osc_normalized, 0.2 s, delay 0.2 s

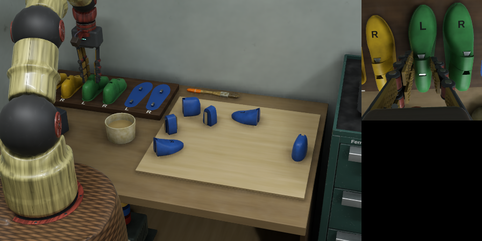R 786 213 862, 1 1 -100, -2 -100 -1, 29. Base. Camera -885 -600 1822, 81 24 -53, 27 -96 -2

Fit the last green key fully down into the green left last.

[0.000, 0.000, 0.000, 0.000, 0.000, 0.000, 0.35, 0.000, 0.000, 0.000]
